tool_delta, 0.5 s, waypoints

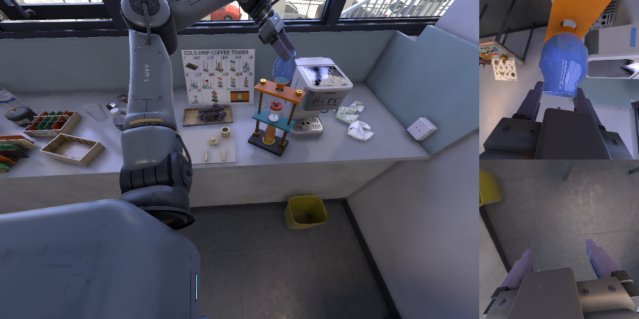R 406 770 -265, 0 100 0, 16 0 -99, 94. L 177 252 651, 70 67 -26, 36 -1 93, 57. Base. Head 81 55. Camera 1717, 0 82 57, 100 0 0

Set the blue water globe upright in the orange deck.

L514500513500500500494 B500500500 E500500
